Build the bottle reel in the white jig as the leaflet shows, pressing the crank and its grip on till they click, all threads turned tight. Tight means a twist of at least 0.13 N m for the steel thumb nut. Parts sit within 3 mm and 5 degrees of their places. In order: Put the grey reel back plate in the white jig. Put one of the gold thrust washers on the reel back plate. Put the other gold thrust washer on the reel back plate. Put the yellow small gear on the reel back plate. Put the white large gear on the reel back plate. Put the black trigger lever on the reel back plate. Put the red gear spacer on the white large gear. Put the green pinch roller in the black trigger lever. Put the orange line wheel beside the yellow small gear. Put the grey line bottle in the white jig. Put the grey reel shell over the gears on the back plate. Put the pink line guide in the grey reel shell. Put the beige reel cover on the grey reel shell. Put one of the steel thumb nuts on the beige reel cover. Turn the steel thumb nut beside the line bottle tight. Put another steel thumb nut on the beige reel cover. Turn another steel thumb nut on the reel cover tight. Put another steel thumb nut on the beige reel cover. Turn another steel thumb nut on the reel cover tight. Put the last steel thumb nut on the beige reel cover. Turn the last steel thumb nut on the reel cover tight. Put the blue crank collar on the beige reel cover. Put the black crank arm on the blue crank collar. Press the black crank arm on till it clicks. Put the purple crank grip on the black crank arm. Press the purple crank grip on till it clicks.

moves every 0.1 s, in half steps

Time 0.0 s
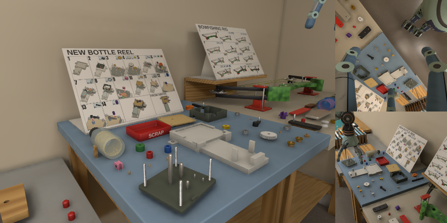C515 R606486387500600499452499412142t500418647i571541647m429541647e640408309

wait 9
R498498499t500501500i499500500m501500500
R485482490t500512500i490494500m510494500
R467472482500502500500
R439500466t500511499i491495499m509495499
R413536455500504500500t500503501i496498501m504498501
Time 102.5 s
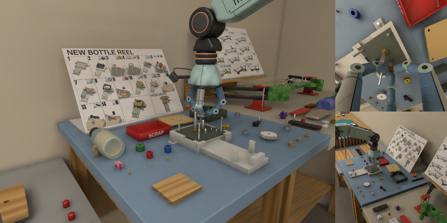C515 R527547399500600500537500593012t500486633i513507633m489506633e589453347

R500518500
R500516500
R500510500
hold
hold
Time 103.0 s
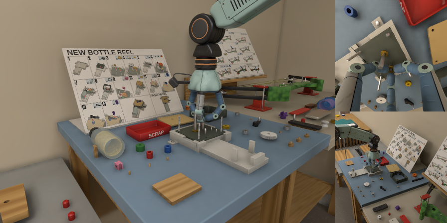C515 R527551399500600500537500593012t500486633i513507633m489506633e589455348

R500522500
R500540500
R500530500
hold
hold
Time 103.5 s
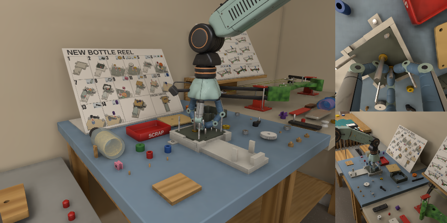C515 R527556399500600500537500593011t500486633i513507632m489506633e588457349

Rt500503498m503496498
Rt500502498i497498498m502497498
Rt500501499i499499499m501499499
Rt500499500i501501500m499501500
Rt500497500i503502500m497503500
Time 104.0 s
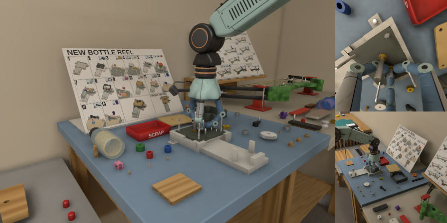C515 R527556399500600500537500593012t500486633i513507632m488506633e588457349

Rt500494500i505503500m495504500
hold
Rm497502500
hold
hold
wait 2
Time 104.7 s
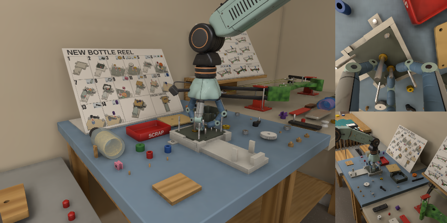C515 R527556399500600500537500593024t500480633i518510633m483510633e588457349

R500476500t500496500i504502500m496503500
R502452501
R508438505i503502500
R519442514m498501500
R544466539
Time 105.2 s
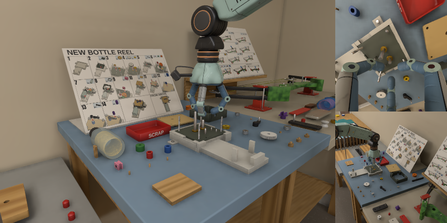C515 R529544401500600501537499593032t500476633i521512633m479512633e591451348

R569490560
R582502573
R580510569
R557528548
R531538526
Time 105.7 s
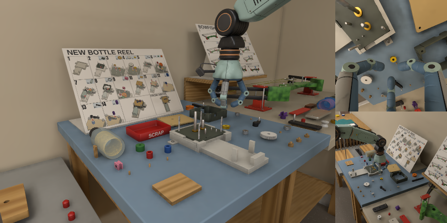C515 R548546417500600500537500593033t500476633i521512633m479512633e600450355

R511526512
R502508504
hold
hold
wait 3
R500520500
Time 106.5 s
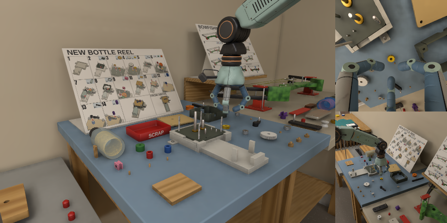C515 R549549418500600500537500593033t500476633i521512633m479512633e600451357

R497540501
R497550501
R499548502
R501542498
R500528500
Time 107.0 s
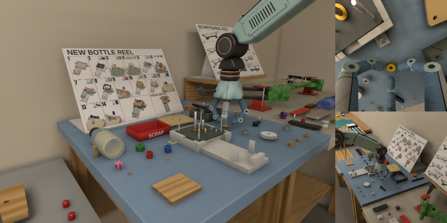C515 R549561419500600500537500593033t500476633i521512633m479512633e598457359

R500516500
hold
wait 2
R500500500
R500502500
hold
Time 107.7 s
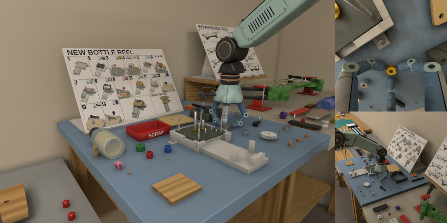C515 R549563418500600500537500593033t500476633i521512633m479512633e597458359

hold
hold
Rt500506500i496497500m504497500
hold
Ri496498500m504497500
Rt500503500i495498500m505498500
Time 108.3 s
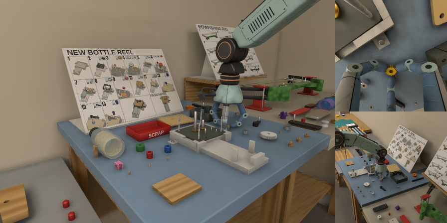C515 R549563418500600500537500593023t500482633i517510633m483510633e597458359

Rt500503500i496498500m505498500
Rt500503500i496497500m505498500
Rt500499500i500499500m502499500
Rt500501499i497498498m502498498
Rt500502497i495497496m504497496
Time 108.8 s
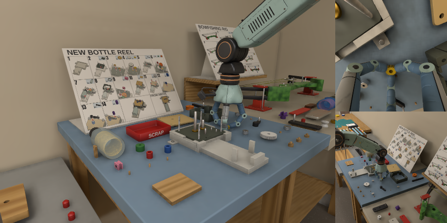C515 R549563418500600500537500593018t500482633i515508633m486508633e597458359

hold
Rt500504498i495498497m505498497
Rm504498498
hold
Rt500503499i496497498
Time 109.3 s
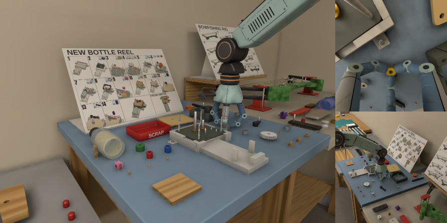C515 R549563418500600500537500593016t500484632i514508632m486507632e597458359

hold
R500488500
R498468499
R491452492
R476446478
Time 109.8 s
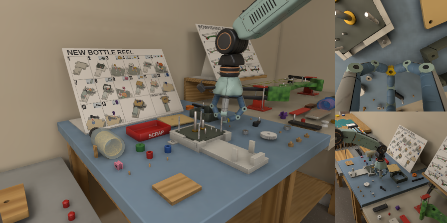C515 R548556417500600500537500593016t500483632i514508632m486507632e598455358

R458448462
R440456446
R429460437
R427464436
R442482450
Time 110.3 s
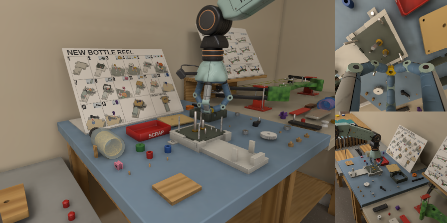C515 R532545404500600501537499593016t500483632i514508632m486507632e592451349

R464510468
R482522484
R492514495
hold
hold
hold
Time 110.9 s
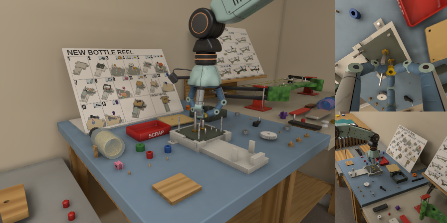C515 R526547399500600500537500593016t500483632i514508632m486507632e589453347

hold
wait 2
R502506501
R502514501
R501518503
R501516503
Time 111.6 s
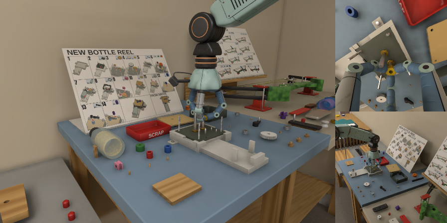C515 R527550399500600500537500593016t500483632i514508632m486507632e589454348

R500510500
hold
hold
hold
R500520500
R500536500
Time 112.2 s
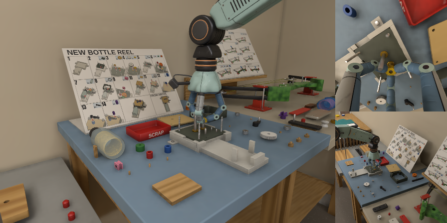C515 R527551399500600501537500593016t500483632i514508632m486507632e589455348

R500526500
R500508500t500503498i496497498m505499498
hold
hold
Ri497498498m503499498
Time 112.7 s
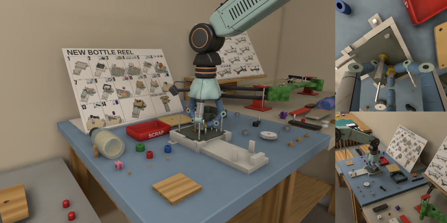C515 R527556399500600500537500593016t500483632i514508633m486508632e588457349

Rt500501499i499499499m501499499
Rt500499500i501501500m499500500
Rt500496500i503502500m497501500
Rt500496500i503502500m496502500
hold
Ri502501500
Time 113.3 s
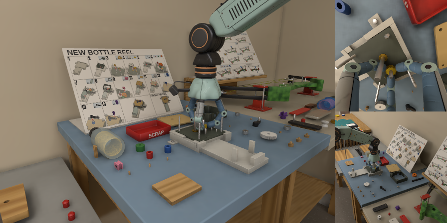C515 R527556399500600500537500593024t500479632i517510633m483510632e588457349

hold
hold
hold
R500474500
R500446500
R500428500
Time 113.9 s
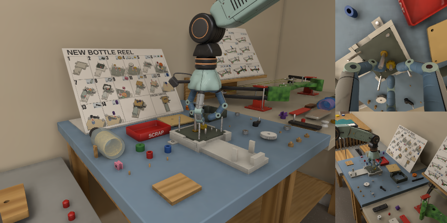C515 R527548399500600500537500593026t500479632i519510633m482510633e589454348

R503426499
R502432501
R500446500498500499500
R500470500
hold
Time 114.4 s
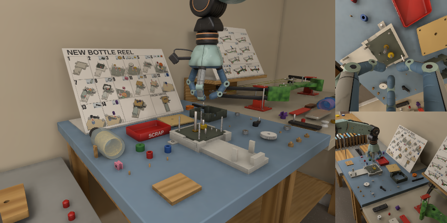C515 R527534399500600500537500593026t500479632i519510633m482510633e592449346

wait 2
Rt500497503i502501502m497502502
Rt500485511i513508511m487508511
Rt500468515i532519516m468519516
Rt500454512i545526512m455526512
Rt500455504i540523503m460523503
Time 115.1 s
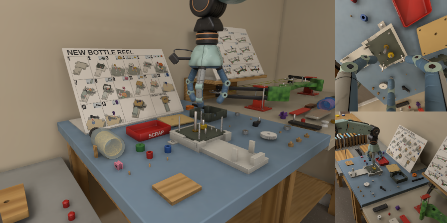C515 R527535399500600500537500593089t500449648i546527649m454527649e592449346

Rt500469499
hold
Rm496502499
hold
R507488500t500513500i490494500m511494500
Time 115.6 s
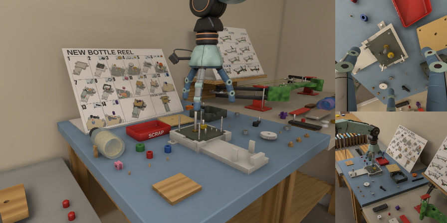C515 R527535399500600500537500593142t500418647i570541647m429541646e592449346

R523468498500502500500m511494500
R553472495500506500500i490494500m510494500
R587502493500510500500t500507499i491495499m509495499
R610522493500512500500t500505500i490495500m510494500
R619530492500514500500t500505500i490494500m510494500
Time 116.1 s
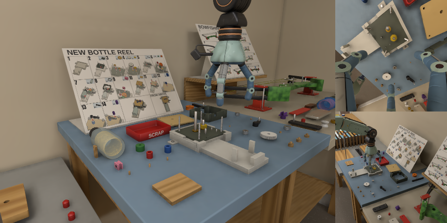C515 R545533398500600500543500590112t500434647i555532647m445532647e602436342

R617532490500514500500t500506500i489494500m511494500
R617532490498512499500t500507500i490494500m510494500
R597536492498510499500t500508500i490494500m510494500
R560546495t500508500i490494500m510494500
R529540499499504497500t500509500i490494500m510494500
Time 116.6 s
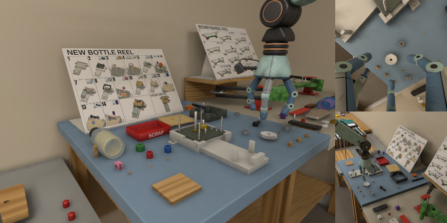C515 R572543396499600500552501585082t500445647i540523647m460523647e614427340

R509520501t500509500i490494500m510494500
Rt500509500i496497500m504497500
Rt500511500i496498500m504498500
Rt500512500
Rt500507499i488493497m512493497
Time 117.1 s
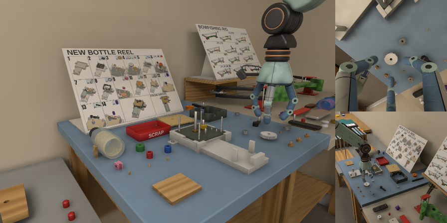C515 R573545396500600500553500585058t500460647i531518647m469518647e613428341

Rt500504500i499500500m501499500
Rt500502500i501501500
Rm495503501
hold
hold
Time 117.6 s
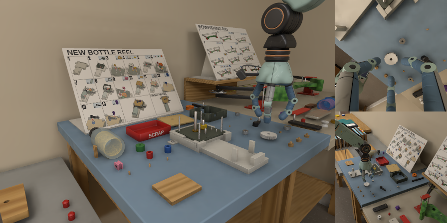C515 R573545396500600500553500585053t500465647i529517646m470517646e613428341

R504520500
R507540500
R507548500
R504548500
R502540501
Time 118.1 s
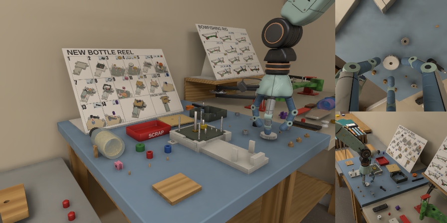C515 R574555396500600499553500585054t500465647i530518646m470517647e611432345

R500530500
R501516498
hold
R500500500
hold
Rt500505500i496498500m504498500
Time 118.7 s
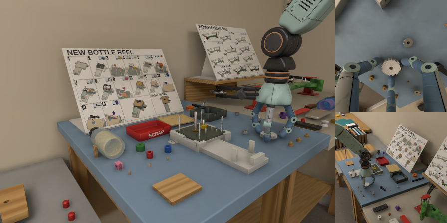C515 R574559396500600500553500585054t500465647i530518646m470517647e610433347

hold
Rt500505500i496498500m504498500
Rt500505500i496497500m504498500
Rt500505500m504498500
Rt500505500i496498500m504498500
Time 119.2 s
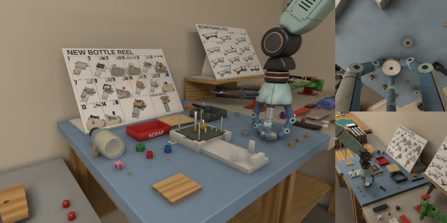C515 R574559396500600500553500585040t500473647i525514646m475515646e610433347

Rt500505500i496498500m504497500
Rt500500499i501500500m504497500
Rt500502499i498499499m502499499
Rt500505498i495497498m504498498
Rm503498498
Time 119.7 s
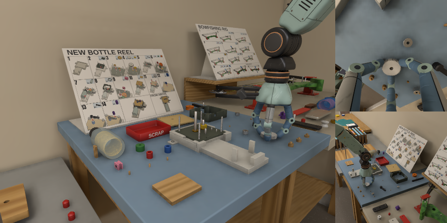C515 R574559396500600500553500585037t500474647i524514646m478513647e610433347

hold
Rt500504499
hold
hold
R498472499
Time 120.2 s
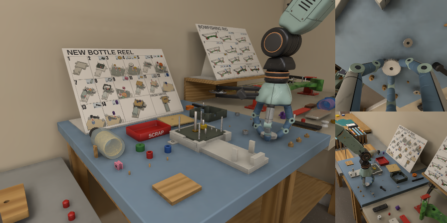C515 R574558395500600499553500585037t500474647i523514646m477513646e610433347

R491446499
R461440499500502500500
R426444498500506500500
R399452496500510500500
R387458496500510500500
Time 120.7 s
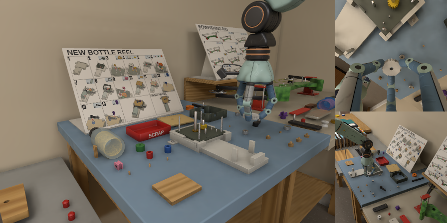C515 R557543395500600500557500582037t500475647i523514646m477513646e607432342

R380460496500510500500
R380460496499512502500
R382462497499512502500
R387466496500510500500
R417492497500506500500
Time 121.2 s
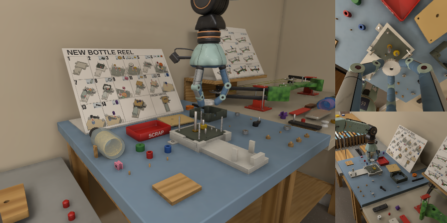C515 R525534394501600499565500576037t500475647i523514646m477513646e592446343

R446518499501504503500
R476518501
R493506500
Ri496496499m504498499
hold
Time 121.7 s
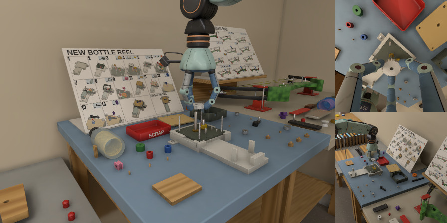C515 R520537394500600500566500575037t500475647i523514647m477513646e588452344

hold
hold
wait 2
R500508500
R501516498
R501520498
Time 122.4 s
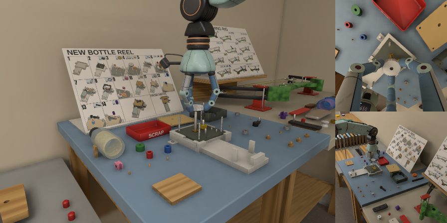C515 R520538394500600500566500575037t500474647i524514647m478514646e588452344

R500518500
R500512500
hold
hold
R500514500
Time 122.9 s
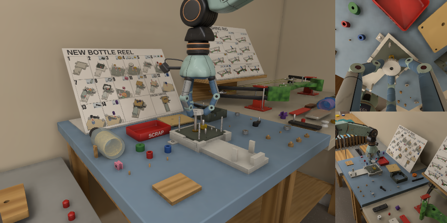C515 R520541394500600500566500575037t500474647i524514647m478514646e588453345

R500532500
R500540500
R500538500
R500538500
R500534500
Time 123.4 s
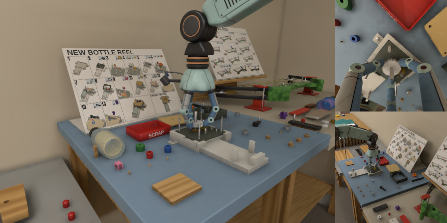C515 R520551394500600500566500575037t500474647i524514647m478514646e586457346

R500520500
hold
R500500500
hold
Rt500503499i496498498m502498499
Rt500501500i499499500m501499500
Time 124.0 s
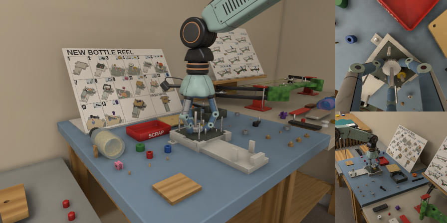C515 R521553394500600500566500575037t500474647i524514647m477514646e585458346

Rt500499500i501501500m499501500
Rt500497500i503501500m497502500
Rt500495500i505502500m496503500
Ri504502500
Rt500496500i502501500m498501500
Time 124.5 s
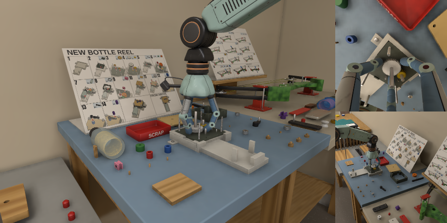C515 R521553394500600500566500575047t500469647i528516647m473516647e585458346

Rm499500500
hold
Rm499500500
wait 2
R500478500
R500454500
R501438498
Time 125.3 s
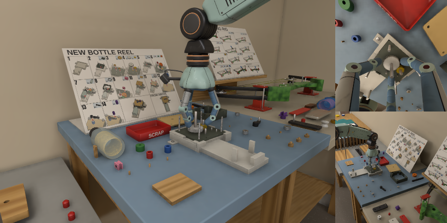C515 R520547394500600500566500575049t500468647i528516647m472516647e586455345

R501436498
R500440500
R500452500
R500474500
R500492500
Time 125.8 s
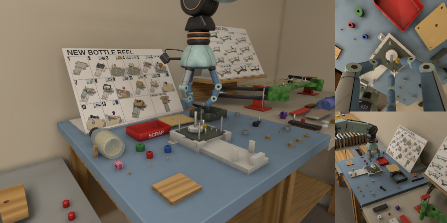C515 R520534394500600500566500575049t500468647i528516647m472516647e589451344

hold
hold
B501500499
B507500493
B519501481
B532501468
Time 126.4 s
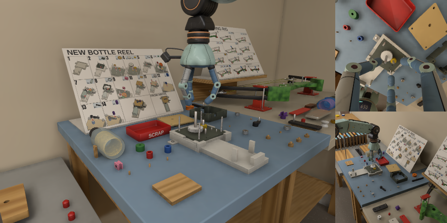C515 R520534401499600500569500572049t500468647i528516647m472516647e587451347

B544500456
B553500448
B559500443
B562499439
B560499440
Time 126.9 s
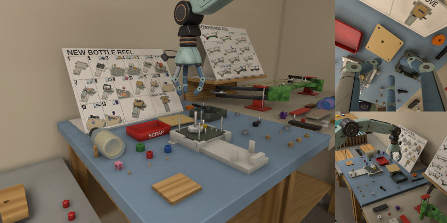C515 R517535442500600500583500556049t500468647i528516647m472516647e572451374

B555500444
B549500451
B539500462
B527500473
B513500486
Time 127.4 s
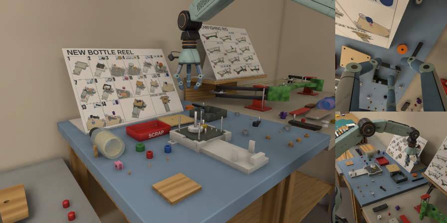C515 R521535472500600499590500543049t500468647i528516647m472516647e565451398

hold
hold
hold
hold
hold
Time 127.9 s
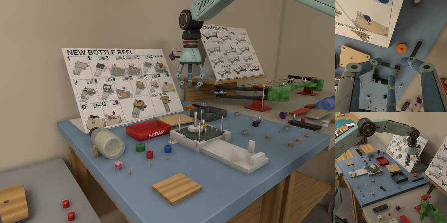C515 R522535472500600500590500543049t500468647i528516647m472516647e565451399

hold
hold
R502486504500476500500t500506500i495497500m504497500
R504472509501450498500
R504480512501432498500t500506500i495497500m504497500
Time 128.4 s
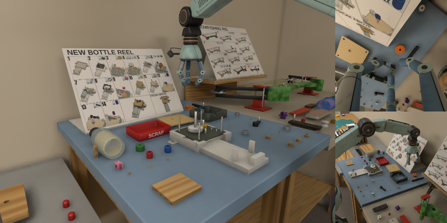C515 R523531473500600500576500565040t500473647i525514647m475514647e565451399

R506494513501420498500t500504500i495498500m504497500
R506504513501418498500t500510496i488494495m511494495
R506508513501416498500t500502500i498499500m503499500
R506510513499414497500
R505510515500414496500i504502502
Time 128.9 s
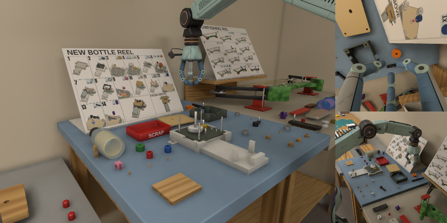C515 R524532477501600501508499600029t500477647i520511646m481511646e565454401

R505510515500414496500m498501501
R506512513499414497500t500499500
R506510513499414497500
R506510513499414497500
R506512513499414497500
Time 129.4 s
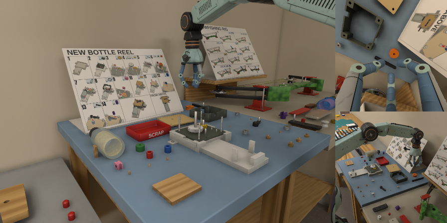C515 R526535480502600502432500574032t500476647i520512647m479512647e565458404

R505510515499414497500
R505510515500416496500
R506512513499416494500
R506512513498414496500
R507512516498414496500
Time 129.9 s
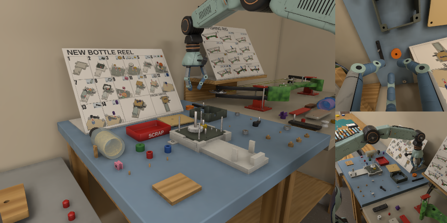C515 R527538484503600503400503501032t500476647i520512647m479512647e565463406

R508516514499414494500
R506520513499418494500
R503530511499432497500
R502536508498448499500
R501522506498470499500
